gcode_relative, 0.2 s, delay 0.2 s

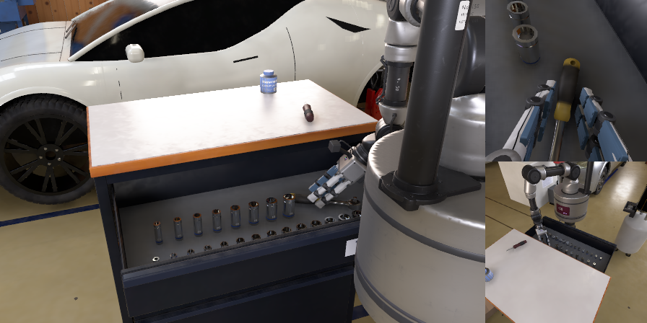R 470 16 841, 33 56 -77, 86 -50 0, 37. Camera -458 539 1481, 85 -27 -45, -32 -95 -2

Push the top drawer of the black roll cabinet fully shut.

G91 G1 X0.1 Y-0.1 Z3.5 A0.0 B0.0 C0.0 S38.2
